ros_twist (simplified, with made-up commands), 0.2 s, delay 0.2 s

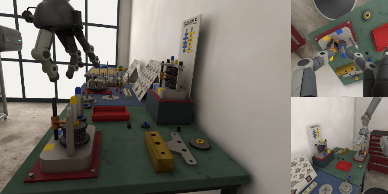R 324 -188 232, 3 2 -100, 62 79 4, 34, tips 0 -30 176, 30 122 159, 0 28 178, -30 124 157. Base. Camera 356 -711 300, 37 89 -25, 93 -37 8

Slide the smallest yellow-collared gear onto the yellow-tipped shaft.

twist: {linear: {x: 0.027, y: 0.024, z: -0.003}, angular: {x: -0.03, y: 0.00, z: -1.30}}
gripper: {position: 0.035}
thumb: {thumb_x: 0.000, thumb_y: 0.000, thumb_z: 0.000}
index: {index_x: 0.000, index_y: 0.000, index_z: 0.000}
middle: {middle_x: 0.000, middle_y: 0.000, middle_z: 0.000}
ring: {ring_x: 0.000, ring_y: 0.000, ring_z: 0.000}
cmd_vel: {linear: {x: 0.000, y: 0.000}, angular: {z: 0.00}}
